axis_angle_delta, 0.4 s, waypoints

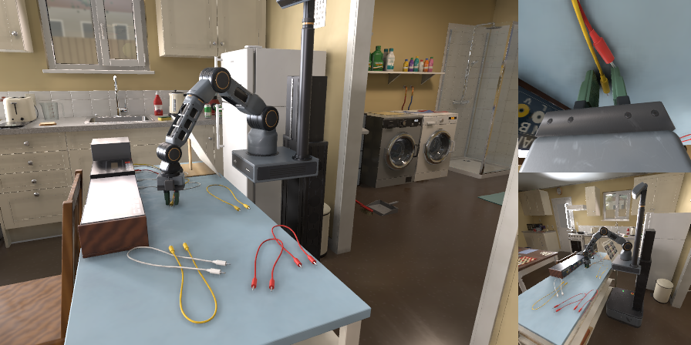R 512 184 14, 0 0 -100, -96 29 0, 22. Base. Camera 658 1391 472, -37 -89 -28, -92 38 1

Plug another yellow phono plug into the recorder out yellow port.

position: -0.1 -0.5 0.0; rotation: -0.84 0.24 -0.48 0.1
base: 0.0 0.0 0.0
